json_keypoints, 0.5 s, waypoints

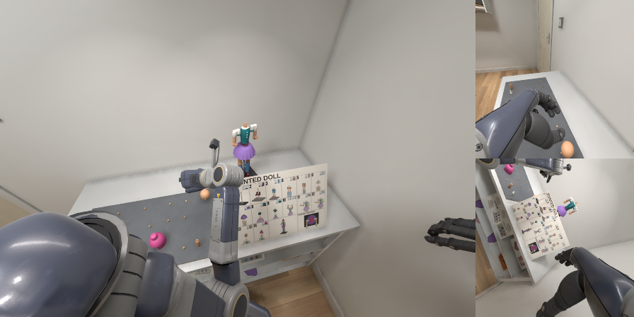R 358 -364 374, 30 -17 -94, 51 86 0, 96, tips 15 -12 123, 21 106 124, 4 106 125, -13 107 122, -28 104 102. L 433 334 256, 55 36 -76, 51 -86 -3, 29, tips 16 -25 125, 24 -69 126, 6 -69 125, -10 -41 66, -22 -39 59. Base. Camera 110 28 730, 69 27 -68, 36 -93 0
{"right": {"points": [322.9, -343.8, 486.9, 329.1, -414.1, 373.8, 387.8, -314.0, 374.3], "thumb": [14.9, -12.1, 123.1], "index": [21.1, 105.7, 124.2], "middle": [4.0, 106.3, 125.3], "ring": [-12.5, 106.7, 121.6], "little": [-28.1, 104.4, 102.2]}, "left": {"points": [367.6, 291.4, 346.7, 446.0, 313.1, 255.2, 420.9, 355.0, 256.7], "thumb": [15.5, -24.8, 124.5], "index": [23.5, -68.5, 126.0], "middle": [6.5, -68.9, 125.4], "ring": [-10.3, -40.7, 66.2], "little": [-21.6, -38.7, 59.2]}, "base": [0.0, 0.0, 0.000]}

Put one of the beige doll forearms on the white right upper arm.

{"right": {"points": [322.9, -343.2, 487.0, 329.1, -413.6, 374.0, 387.8, -313.5, 374.4], "thumb": [14.9, -12.0, 123.1]}, "left": {"points": [255.9, 434.8, 310.7, 284.8, 417.8, 193.0, 274.5, 465.3, 193.6], "thumb": [15.4, -24.7, 124.5], "middle": [6.7, -68.9, 125.3], "ring": [-10.4, -40.7, 65.8], "little": [-21.3, -38.6, 59.1]}, "base": [-0.1, -0.1, 0.000]}
